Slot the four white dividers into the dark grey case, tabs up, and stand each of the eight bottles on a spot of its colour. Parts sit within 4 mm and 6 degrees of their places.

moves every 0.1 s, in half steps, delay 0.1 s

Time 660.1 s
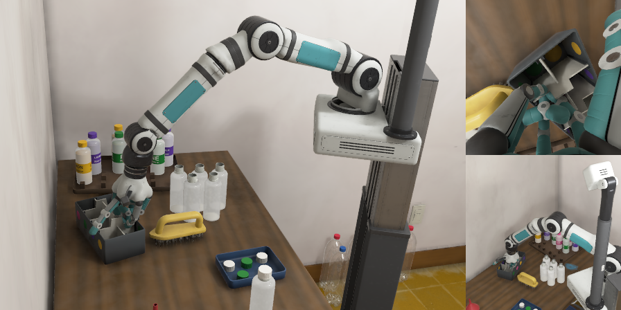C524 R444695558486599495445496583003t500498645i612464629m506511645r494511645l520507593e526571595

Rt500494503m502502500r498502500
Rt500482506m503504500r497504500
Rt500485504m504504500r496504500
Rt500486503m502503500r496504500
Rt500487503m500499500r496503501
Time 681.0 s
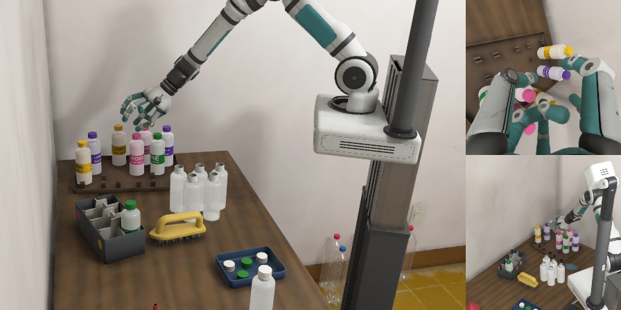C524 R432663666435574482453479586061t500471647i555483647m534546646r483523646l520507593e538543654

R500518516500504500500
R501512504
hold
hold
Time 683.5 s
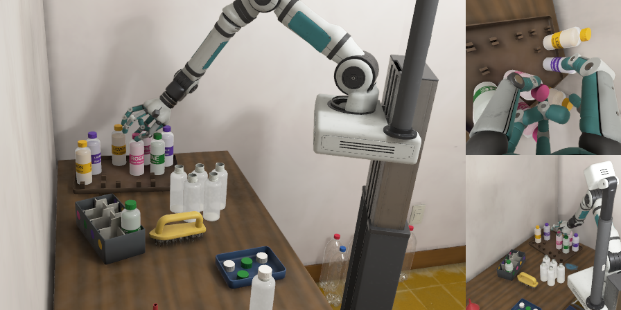C524 R431676670435574483454480587052t500480647i555483647m534546646r486519648l520507593e533551657

Rt500508497r507491496
Rt500509496r507489495
Rt500509496r507488494
Rt500509496r506486493
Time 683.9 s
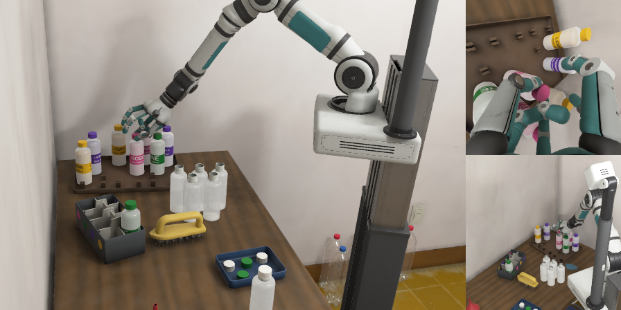C524 R431676670435574483454480587050t500482647i555483647m534546646r488519648l520507593e533551657

hold
hold
R502488500
R502480500
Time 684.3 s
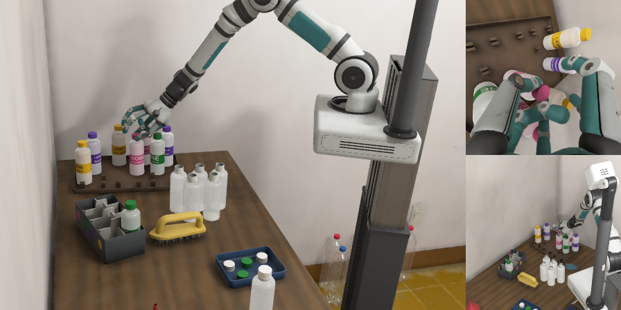C524 R431675670435574483454480587050t500482647i555483647m534546646r488519648l520507593e534550657

R504468501
R504460501
R502462500
R504474501
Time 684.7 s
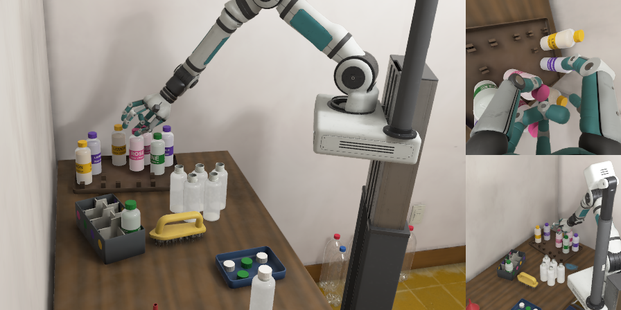C524 R431669670435574483454480587050t500481647i555483647m534546646r487519648l520507593e536546656

R502486500
hold
hold
hold
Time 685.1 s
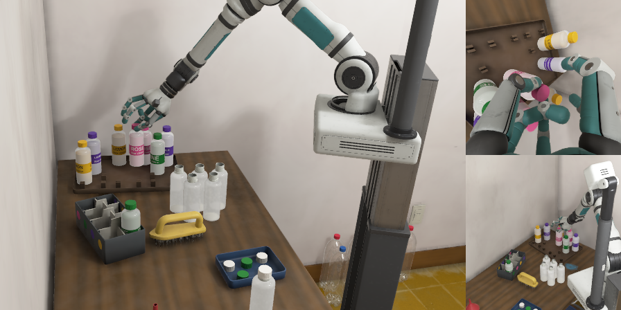C524 R431667669435574483454480587050t500481647i555483647m534546646r487519648l520507593e537545656

R505494495500498500500
R506492485500496500500
R506488471500494502500
R506484456500492502500
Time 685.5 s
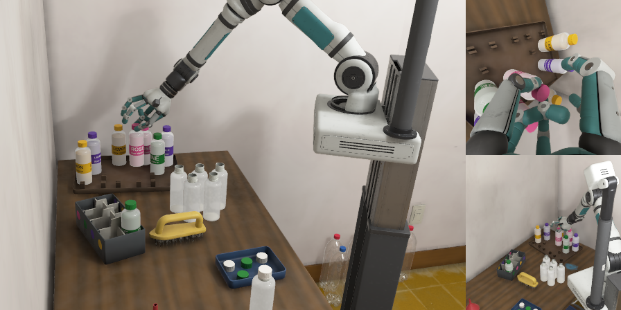C524 R432666667436574482453480586050t500481647i555483647m534546646r487519648l520507593e537544654

R507478438500490500500
R509474423500486500500
R513472411500484500500
R512468405500482500500
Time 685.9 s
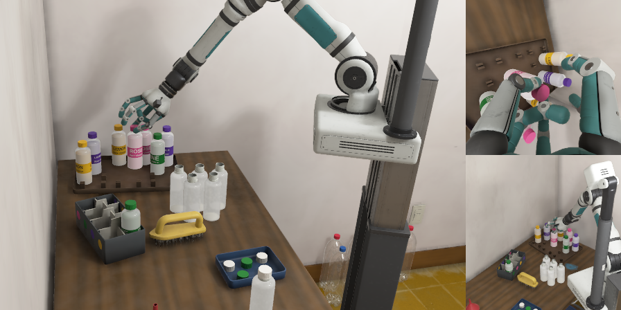C524 R433661650437574476444479580050t500481647i555483647m534546646r487519648l520507593e539540647

R512468403500482502500
R512468403500482502500
R512468403500482500500
R512468403500480500500
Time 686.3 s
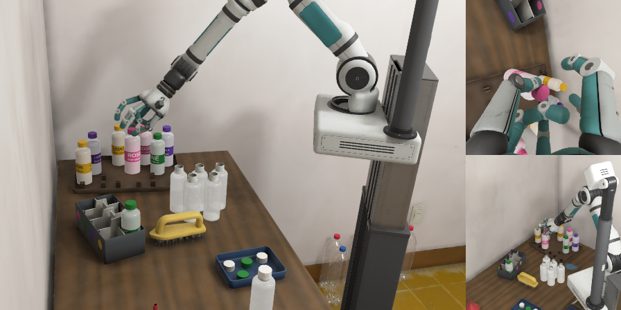C524 R434655631440574469435478573050t500481647i555483647m534546646r487518648l520507593e542535639

R512470403500480500500
R512468405500482500500
R512466405500482502500
R512468405500482502500
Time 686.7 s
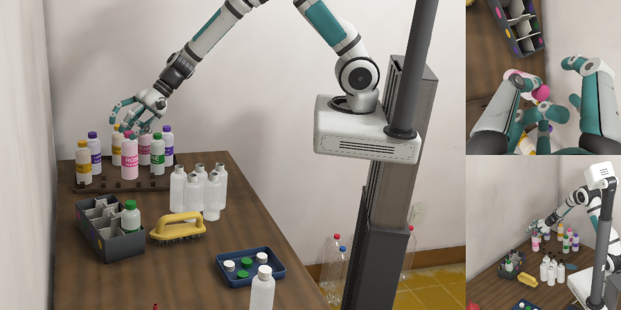C524 R436649609445574461426478563050t500481647i555483647m534546646r487518648l520507593e545532631

R512468405498482500500
R512468403498482500500
R512468405500482502500
R511468407500482502500
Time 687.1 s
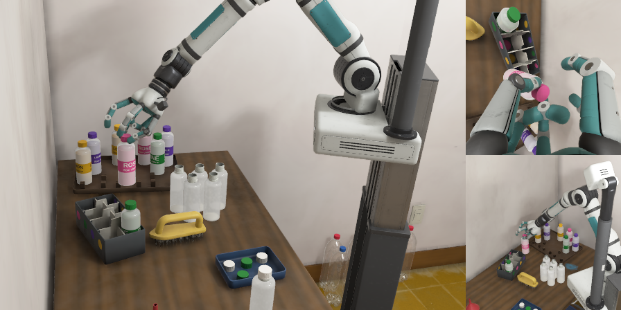C524 R438642584451574453417477551050t500481647i555483647m534546646r487518648l520507593e547531623

R510474417500484500500
R508480428498486500500
R508492447498490502500
R507502463500492502500
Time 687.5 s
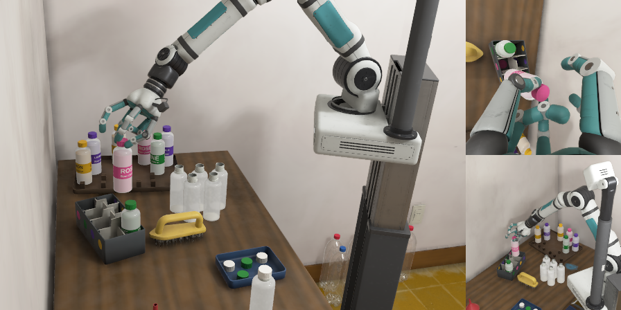C524 R439639568456574449413477543050t500481647i555483647m534546646r487518648l520507593e547532618

R505510479
R503510492
R502504500
hold
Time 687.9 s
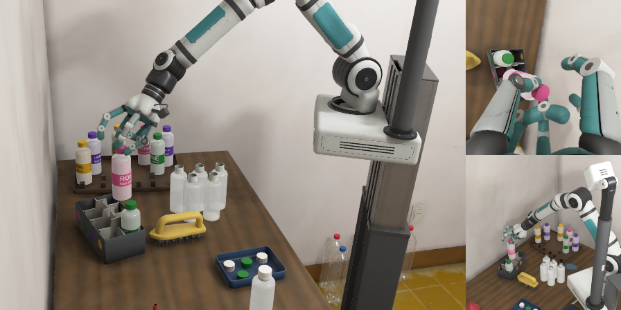C524 R440641564457573448412477541050t500481647i555483647m534546646r487518648l520507593e546533617

hold
hold
hold
hold
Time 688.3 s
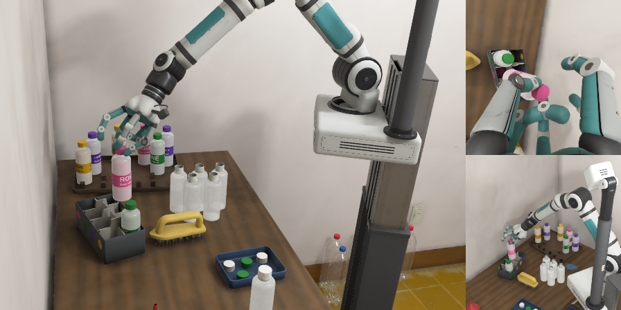C524 R440641564457573448412477541050t500481647i555483647m534546646r487518648l520507593e546533617

R503496505
hold
hold
R504496503
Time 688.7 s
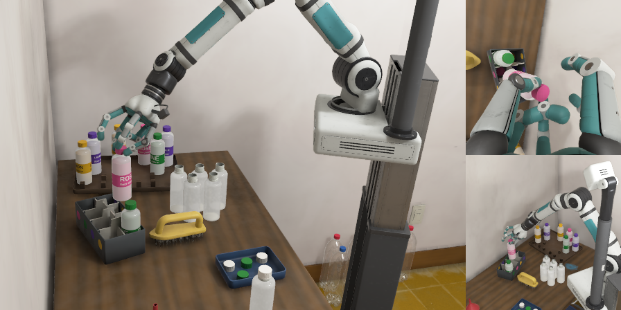C524 R440641564457573448412477541050t500481647i555483647m534546646r487518648l520507593e546533617

hold
R504500503
R502510502
R502524500500498500500
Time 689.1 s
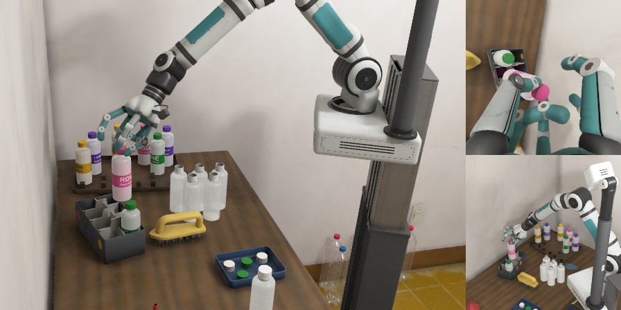C524 R440643564457573448412477541050t500481647i555483647m534546646r487518648l520507593e545533617

R502540500
R504548503
R504550503
R504542503
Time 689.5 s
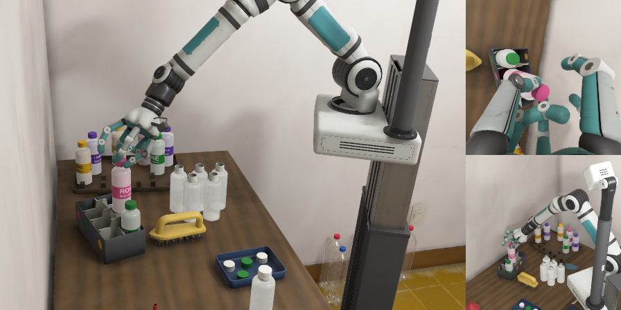C524 R440653564457574447411477540050t500481647i555483647m534546646r487518648l520507593e540538615

R504532503
R504526503
R504524503
R504534503
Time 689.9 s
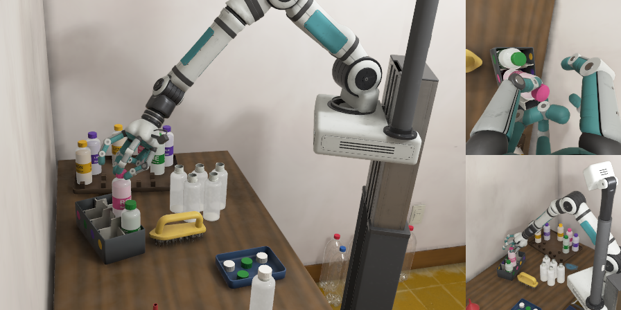C524 R440660564457573447411477540050t500481647i555483647m534546646r487518648l520507593e537542615

R504544503
R504552503
R504550503
R504540503
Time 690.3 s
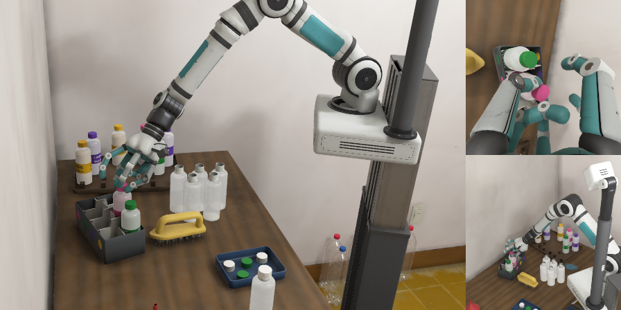C524 R440671564457574447411477540050t500481647i555483647m534546646r487518648l520507593e532548613

R504526503
R504512503
hold
hold
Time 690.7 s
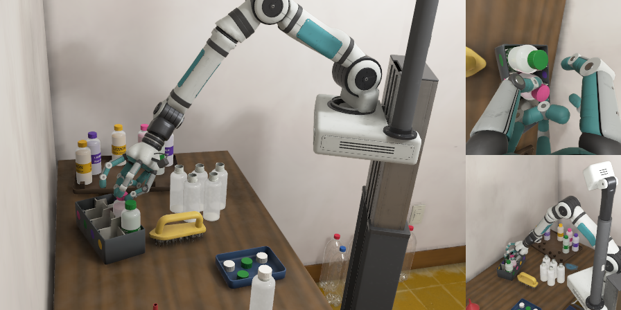C524 R440676564457573447411477540050t500481647i555483647m534546646r487519648l520507593e530551613

R502498502t500489500r497504500
R502498502t500491498r495506500
Rt500491497r496506499
Rt500492499r497505500
Rt500497501r499501500
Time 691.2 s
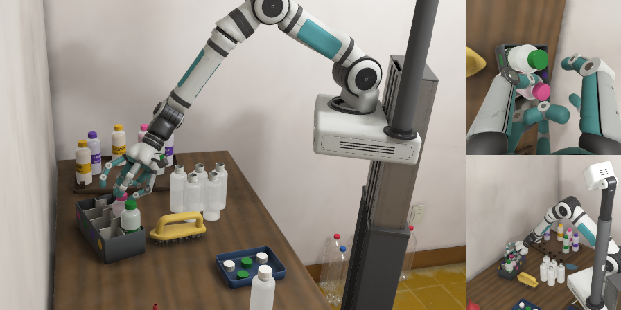C524 R440676564457573447411477540060t500472645i555483647m534546646r484523647l520507593e530551613

Rt500500502r500499500
hold
hold
Rt500501500
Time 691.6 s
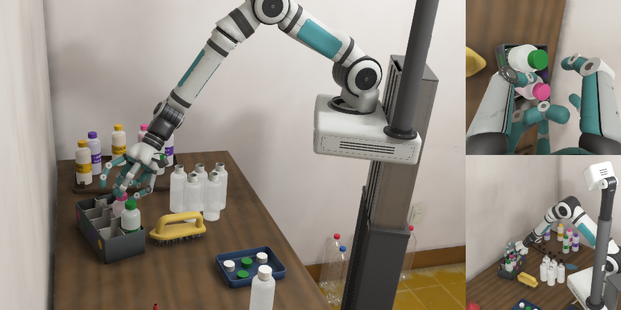C524 R440676564457573447411477540061t500471647i555483647m534546646r483523647l520507593e530551613

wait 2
R502488502
R502476502
R504460503r500500499
R503450505
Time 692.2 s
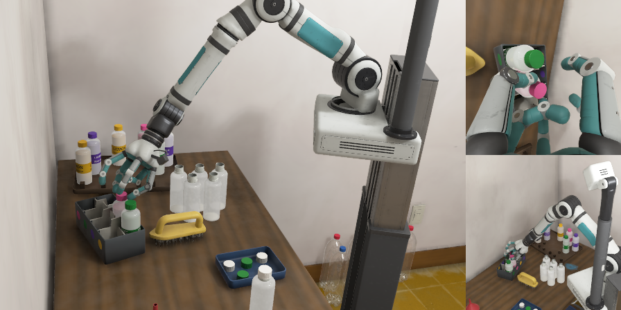C524 R440670564457573447411477540061t500471647i555483647m534546646r483523647l520507593e532548613

R499452520500504500500
R494464540498508500500
R489478563498514500500
R482486582500518500500
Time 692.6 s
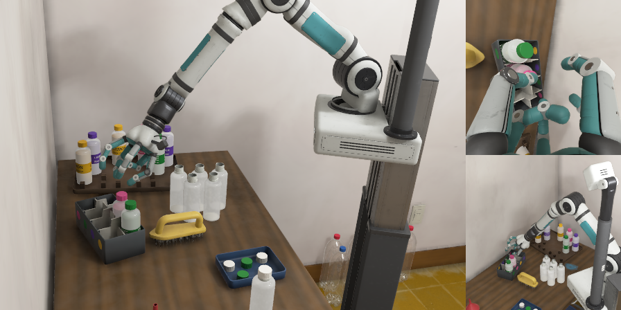C524 R438663572454573450414477546061t500471647i555483647m534546646r483523646l520507593e535543618

R480492596500520500500
R479496602500522500500
R479498602500522500500
R479496602500522500500
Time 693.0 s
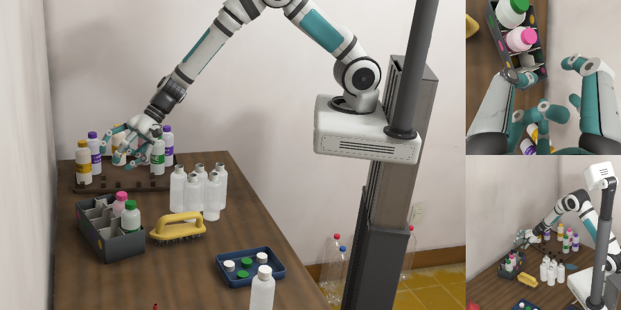C524 R433663596446573458423478560061t500471647i555483647m534546646r483523646l520507593e535542626

R479496604500524500500
R479496604500524500500
R479496604500522500500
R477496604500522502500
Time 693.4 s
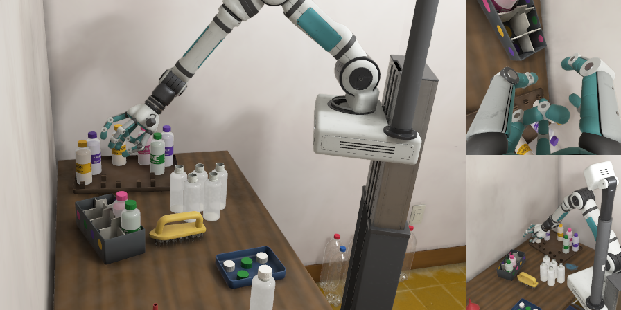C524 R427662619440573468435478573061t500471647i555483647m534546646r483523646l520507593e535542634

R477498602500524502500
R479498602500524500500
R479496604500522500500
R479496604500522500500
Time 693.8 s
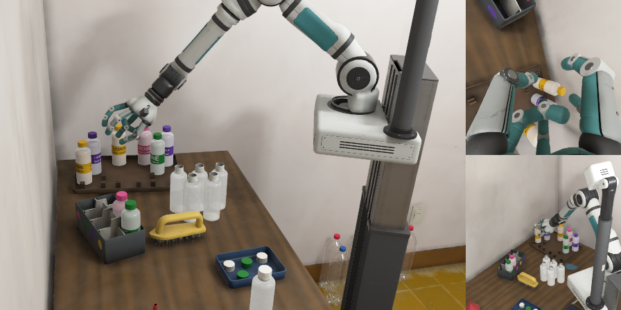C524 R422662642435573478448478583061t500471647i555483647m534546646r483523646l520507593e534544642

R477496602500522500500
R477496602500522500500
R479498602500524502500
R479496602500524502500
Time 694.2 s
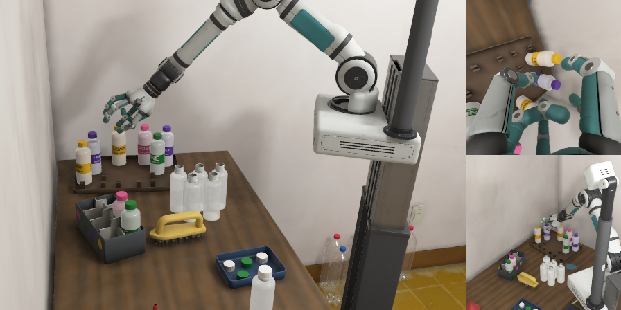C524 R417662665432573489463479591061t500471647i555483647m534546646r483523646l520507593e533548650

R479498600500522500500
R478500596500522500500
R482508580500518502500
R489514561500514502500
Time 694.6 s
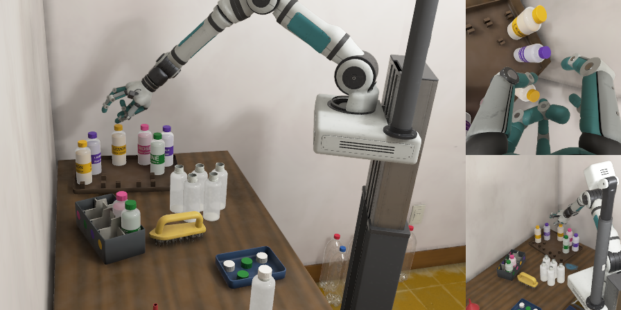C524 R413664684431572499476479595061t500471647i555483647m534546646r483523646l520507593e531553657

R495518536500508500500
R498518516
R501510504502502500500
hold
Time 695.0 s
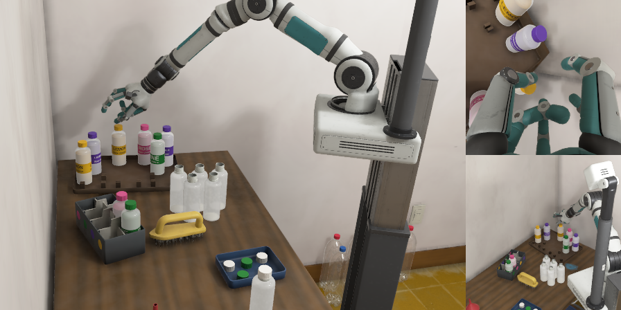C524 R412667688431573501479479596061t500471647i555483647m534546646r483523646l520507593e530557659

hold
hold
R502498500
hold
R504504501
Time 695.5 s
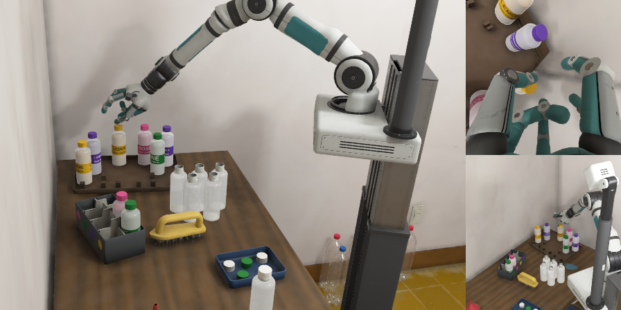C524 R412667688431573501479479596061t500471647i555483647m534546646r483523646l520507593e530557658

R504512499
R504522499
R502532500
R502532500
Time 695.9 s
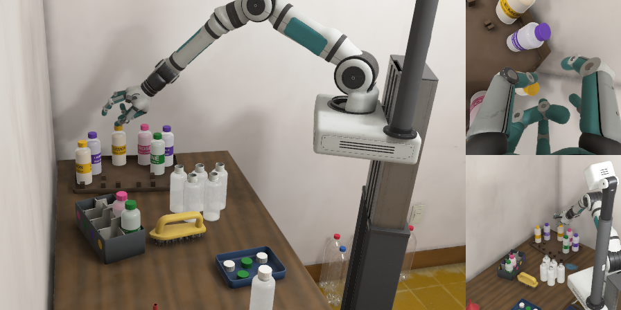C524 R412670687431573501479479596061t500471647i555483647m534546646r483523646l520507593e528560659

R502524500
R502512500
hold
hold
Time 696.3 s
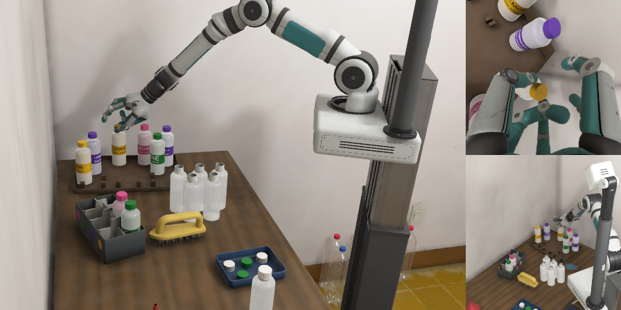C524 R412676687431573501479479596061t500471647i555483647m534546646r483523646l520507593e527563659

hold
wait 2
R504498499
hold
hold
